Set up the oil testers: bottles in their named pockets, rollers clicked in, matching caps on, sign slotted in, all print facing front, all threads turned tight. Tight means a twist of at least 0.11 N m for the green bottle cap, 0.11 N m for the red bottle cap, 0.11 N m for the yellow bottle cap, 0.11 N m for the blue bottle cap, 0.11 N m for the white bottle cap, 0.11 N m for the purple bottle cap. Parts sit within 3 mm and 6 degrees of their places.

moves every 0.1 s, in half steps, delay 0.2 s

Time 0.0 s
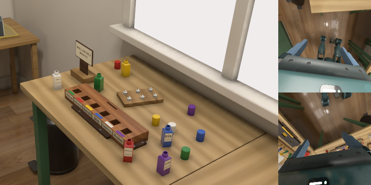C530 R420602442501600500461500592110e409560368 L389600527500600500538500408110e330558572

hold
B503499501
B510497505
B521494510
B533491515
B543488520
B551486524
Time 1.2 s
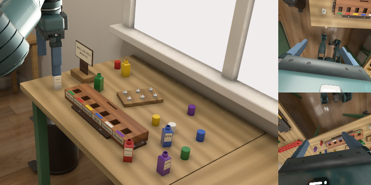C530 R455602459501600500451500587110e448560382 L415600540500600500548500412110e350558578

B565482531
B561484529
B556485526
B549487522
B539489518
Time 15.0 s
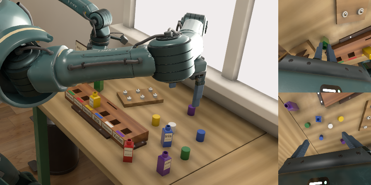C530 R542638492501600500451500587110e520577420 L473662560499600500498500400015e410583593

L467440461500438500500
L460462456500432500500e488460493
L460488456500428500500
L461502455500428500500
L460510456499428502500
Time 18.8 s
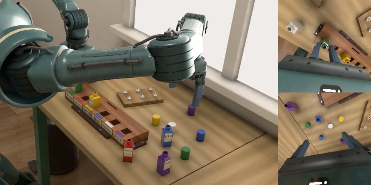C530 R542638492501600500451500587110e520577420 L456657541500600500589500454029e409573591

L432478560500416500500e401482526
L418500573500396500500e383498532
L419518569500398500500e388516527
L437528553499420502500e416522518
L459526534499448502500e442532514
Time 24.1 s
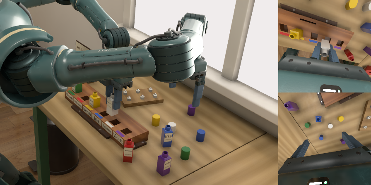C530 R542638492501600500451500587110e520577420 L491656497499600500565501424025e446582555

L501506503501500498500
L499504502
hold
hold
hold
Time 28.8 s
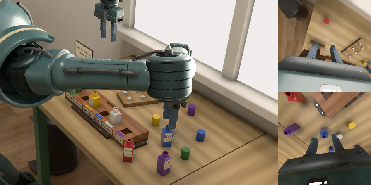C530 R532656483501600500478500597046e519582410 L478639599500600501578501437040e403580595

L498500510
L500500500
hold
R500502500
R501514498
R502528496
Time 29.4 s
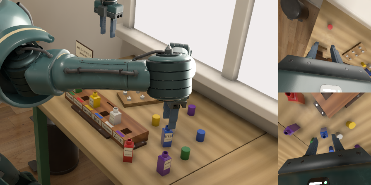C530 R532656483501600500478500597046e519582410 L477639604499600500578501438040e403580595

R502544496
R501552498
R500550500
R499538502
R498520499
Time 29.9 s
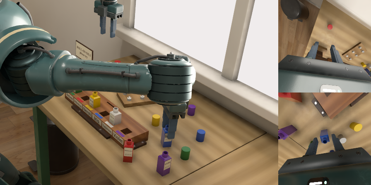C530 R533665482501600500478500597046e520585411 L477639604499600501578501438040e403580595

R500506500
hold
R500500500500500500460
R500500500500500500460
R500500500500500500460
R500500500500500500463
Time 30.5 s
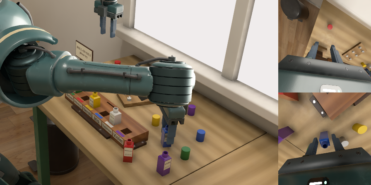C530 R533669482501600500478500597046e521587413 L477638604499600501578501438040e403580595

hold
hold
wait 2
R496482500500502500500
R489462504502506501500
R471438516502518501500
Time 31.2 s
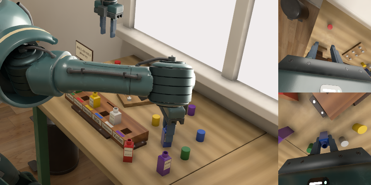C530 R533669482501600500478500597025e521587413 L477639604499600501578501438040e403580595

R454426526500530500500
R435428535500542500500e498460523
R425436537499548502500
R420444539499554502500
R418448543500556500500
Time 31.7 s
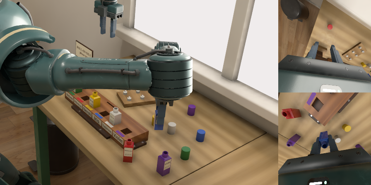C530 R524655487501600501497499600025e520581413 L477639604499600501578501438040e403580595

R413462545500558500500
R408478545499560502500
R407494547501562503500e495464576
R410510546502560501500
R425540537500550500500
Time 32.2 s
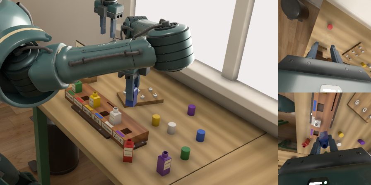C530 R501644498501600500546499589025e520572426 L477638604499600501578501438040e403580595

R442566527499538502500
R467568516501524503500
R483550510502512501500
R494528504
hold
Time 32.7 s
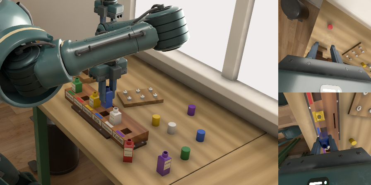C530 R484654506500600500576500565025e519571445 L477639604499600501578501438040e403580595

hold
hold
hold
R500506500500502500500
R501512498
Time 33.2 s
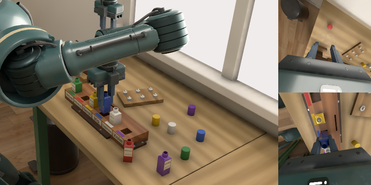C530 R483658507500600501577499563025e520573447 L477639604499600501578501438040e403580595

R501516498
R502516501
R500518500
R500522500
R500524500
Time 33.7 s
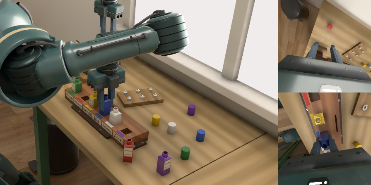C530 R484661507500600501578499563025e520575448 L477639604499600501578501438040e403580595

R500522500
R500514500
hold
R500504500500500500500
hold
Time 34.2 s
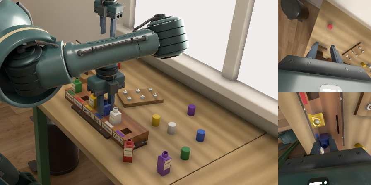C530 R484665507501600501578499563025e520577449 L477638604500600501578501438040e403580595

R500506500500500500515
hold
hold
R500500500
hold
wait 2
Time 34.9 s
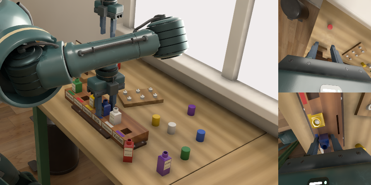C530 R484666507501600500578499563040e520578450 L477639604499600501578501438040e403580595

R500480500e495480498
R501458498e494470489
R506432492
R515422480500500500506
R537440455
R554470432
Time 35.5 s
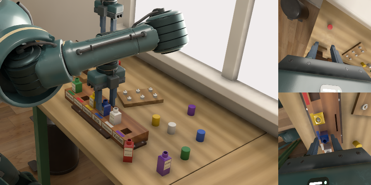C530 R484658506501600501578499563040e520573447 L477638604500600500578501438040e403580595

R564492419
R565500417e492518385
R565504417e484522388
R567508418e478534390
R567510418498502499500e475554397
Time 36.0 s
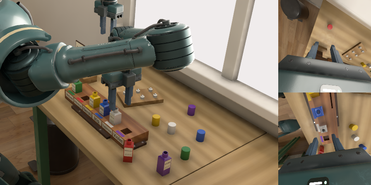C530 R497650489501600501578499563046e519573420 L477639604499600500578501438040e403580595

R567510416
R567508416
R566508420
R567510418
R562510423
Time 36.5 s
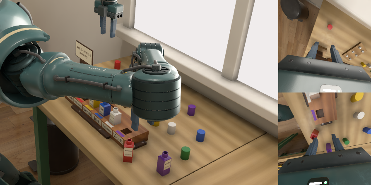C530 R515652468501600501578499562046e511585393 L477638604499600501578501438040e403580595

R548512440
R529514463
R514510482
hold
hold
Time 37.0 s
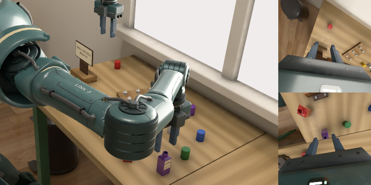C530 R528655451501600500579499562046e502594380 L477638604499600501578501438040e403580595

hold
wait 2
R499514502500502500500
R499530502
R500548500
R501556498
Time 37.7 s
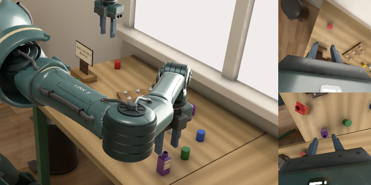C530 R529656450501600500579499562046e502594380 L477638604499600501578501438040e403580595

R501550498
R500538500
R500520500
R500508500
hold
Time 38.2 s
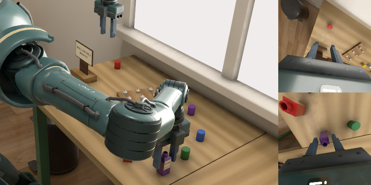C530 R529668450501600500579499561046e503595381 L477638604499600501578501438040e403580595

R500500500500500500460
R500498500500500500460
R500498500500500500460
R500500500500500500467
hold
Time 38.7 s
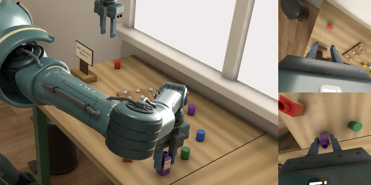C530 R529669450501600500579499561033e504595381 L477639604499600501578501438040e403580595

hold
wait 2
R498482505500506500500
R493462512500514500500
R478440530501538498500
R462432547500560500500
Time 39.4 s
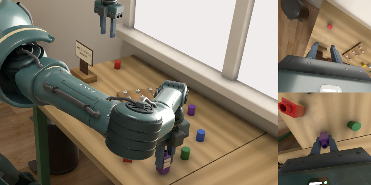C530 R528667451501600500581499559025e504595381 L477639604499600501578501438040e403580595

R455428557500574500500
R455432559500578500500
R455450559500578500500
R453472558502578501500
R452494560502580501500
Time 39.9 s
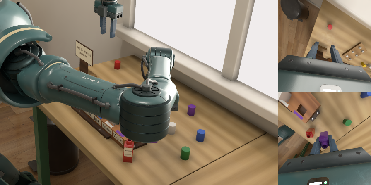C530 R519650463502600500600498507025e508589387 L477639604499600501578501438040e403580595

R453508558502578501500
R455526559500578500500
R455538557500574500500
R463538545502560501500
R473530532502542501500
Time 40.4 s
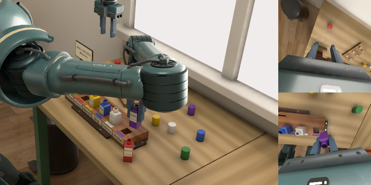C530 R506651479502600500581498441025e517584403 L477638604499600501578501438040e403580595

R486520516502524501500
R496514505
R500508500500502500500
hold
hold
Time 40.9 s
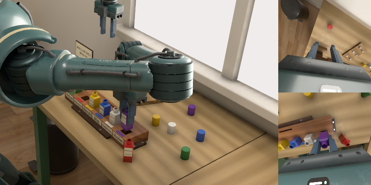C530 R501658484501600500563500422025e520585414 L477639604499600501578501438040e403580595

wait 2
R501504498e499494502
R501510498499498502500
R500514500
R500516500
R500518500
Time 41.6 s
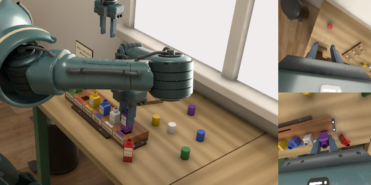C530 R501659484501600500563499422025e521584414 L477638604499600501578501438040e403580595

R498522499
R498524499
R500522500
R500514500
hold
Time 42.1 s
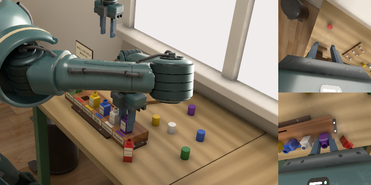C530 R501664484500600500563499423025e521586415 L477639604499600501578501438040e403580595

hold
R500506500500500500515
hold
hold
hold
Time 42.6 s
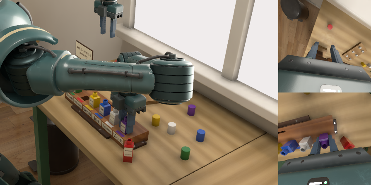C530 R501666484501600500563500422029e521587415 L477639604499600501578501438040e403580595

R501498498
hold
hold
hold
R499478502
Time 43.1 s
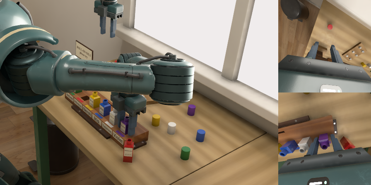C530 R501666484501600500563499423040e521587415 L477639604499600501578501438040e403580595

R500454500500496500500
R502432495502480501500
R502428486500458500506
R503446477500426500500e486482463
R503472469500400500500e485494460
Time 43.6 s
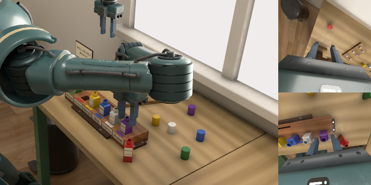C530 R502656483500600501570500429041e520585413 L477639604499600501578501438040e403580595

R503492462499388502500e484508456
R503498462500384500500e484514458
R505502463500382500500e483514460
R505502463500382500500
R505506463500384500500
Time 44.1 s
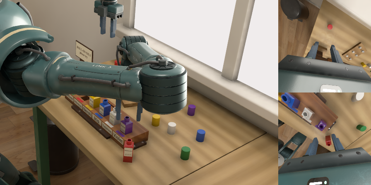C530 R502650475500600500599500512046e516584402 L477639604499600500578501438040e403580595

R504510465500384500500
R504514465500386500500
R504518465500388500500
R503520473500412500500
R504520482500440500500
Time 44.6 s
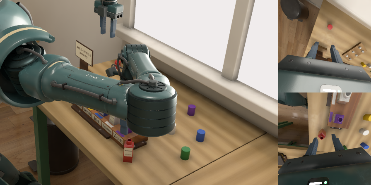C530 R504653465500600500542500591046e511589391 L477639604499600500578501438040e403580595

R501512492500470500500
R501506498500488500500
R500500500
hold
hold
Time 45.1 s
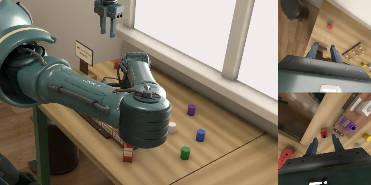C530 R504656462500600500505500600046e508592387 L477638604499600501578501438040e403580595

hold
R500514500500502500500e501494503
R501530498
R501546498
R498554499
R500550500
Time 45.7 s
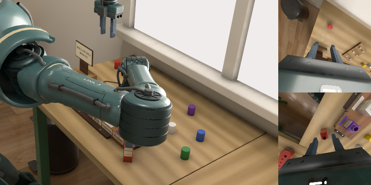C530 R504660462500600500506500600046e508592387 L477639604499600501578501438040e403580595

R500538500501500498500
R500520500
hold
hold
R500500500500500500460
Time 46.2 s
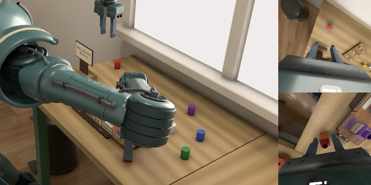C530 R504669462501600500506499600046e510594389 L477638604499600501578501438040e403580595

R500500500500500500460
R500500500500500500460
hold
hold
hold
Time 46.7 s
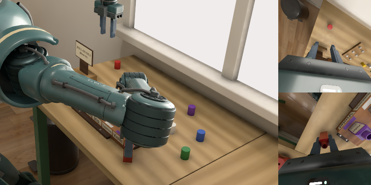C530 R504669462501600501506499600026e510594389 L477639604499600501578501438040e403580595

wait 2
R498480504499502502500
R494456508
R489428521500506500500
R481410533500512500500
R476404544500516500500e522454545
R472412553500518500500
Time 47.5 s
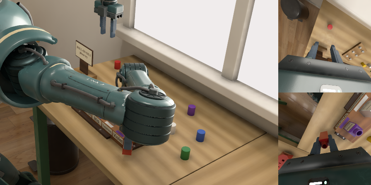C530 R503661464500600500508500600025e510592390 L477638604499600501578501438040e403580595

R462442571500524500500
R451472586499532502500
R445494596499534502500e533456634
R444500598500534500500e521460636
R444502598502534501500e508466632
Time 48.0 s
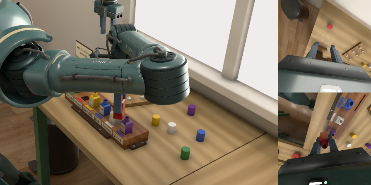C530 R494643480501600500528500596025e518580409 L477638604499600501578501438040e403580595

R446502599502536501500
R446502599502536501500
R445502600502536501500
R446502599503534499500
R447510595500534500500
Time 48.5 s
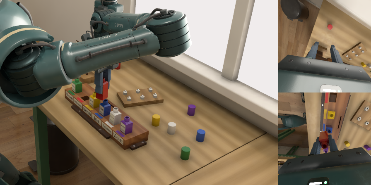C530 R479643505500600499556500583025e520572444 L477639604499600501578501438040e403580595

R454536580500528500500e465510596
R465564561502522501500
R478570536503514499500
R489558519503508499500
R497532507
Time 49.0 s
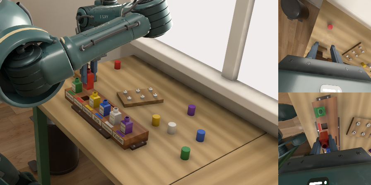C530 R467650527500600499576500565025e511573470 L477639604499600501578501438040e403580595

hold
hold
hold
hold
R502506501498500499500
R500512500
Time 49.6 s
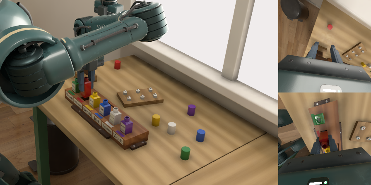C530 R465658529501600501578499563025e510578474 L477639604499600501578501438040e403580595

R501516498
R501516498
R500518500
R500522500
R500524500
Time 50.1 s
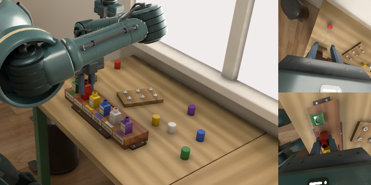C530 R465661529501600500578499563025e510579475 L477638604499600501578501438040e403580595

R500522500
R500514500
hold
hold
R500506500498498499515
hold
